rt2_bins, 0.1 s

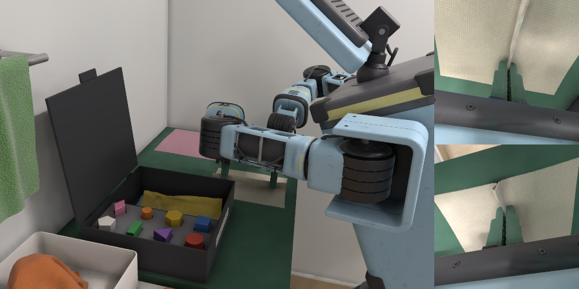R 363 -126 22, 0 0 -100, -30 95 0, 2. L 518 -76 20, 0 0 -100, -31 95 0, 2. Base. Camera -6 925 629, 45 -80 -40, -86 -51 6

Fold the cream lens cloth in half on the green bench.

0 126 130 133 128 128 128 243 127 130 134 128 128 128 255 128 128 128
